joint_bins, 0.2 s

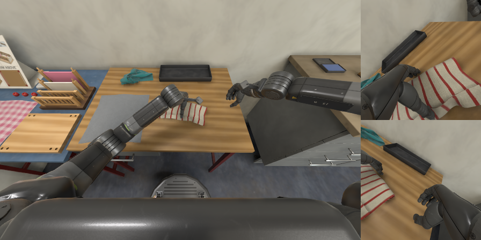R joints 107 63 -121 111 -118 37 -118, 496 -255 898, -2 21 -98, 100 9 0, 33, tips 15 23 124, 21 71 126, 4 71 126, -13 71 121, -28 72 109. L joints 45 11 -53 95 17 -81 45, 513 -22 828, 0 -7 -100, -98 22 -2, 96, tips 15 15 122, 21 -107 124, 4 -108 124, -13 -109 121, -29 -106 101. Torso joints 281. Base. Head 0 54. Camera 89 -2 1358, 54 0 -84, 0 -100 0

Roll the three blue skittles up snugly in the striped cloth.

128 128 128 128 128 128 128 87 128 128 128 128 128 128 128 128 128 128 128 128 128 128 128 128 128 128 127 128 129 128 255 128 128 128 128 128 128 128 128 128 128 128 128 128 128 128 128 128 128 128 128 128
